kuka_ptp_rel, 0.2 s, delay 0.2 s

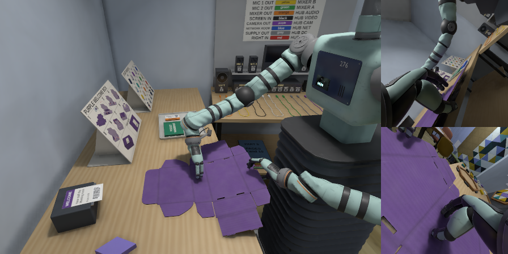R joints 50 12 -33 50 93 -82 -48, 516 -33 15, 0 0 -100, -4 100 0, 37, tips 13 14 104, 18 63 105, 3 64 105. L joints -6 32 -40 115 73 -16 -49, 307 30 52, 37 -54 -76, -43 63 -65, 37, tips 12 -14 105, 18 -64 105, 4 -64 105. Torso joints 298. Base. Camera 600 626 590, -7 -87 -48, -100 9 -2

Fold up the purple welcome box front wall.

R: PTP_REL {A1 0.02, A2 0.01, A3 0.00, A4 0.05, A5 0.01, A6 -0.03, A7 0.06}
R: GRIP(37.6)
R: SET_thumb({thumb_x 0.6, thumb_y 1.4, thumb_z 0.1})
L: PTP_REL {A1 3.28, A2 -2.39, A3 4.10, A4 3.82, A5 -2.33, A6 -9.14, A7 10.46}
L: GRIP(35.7)
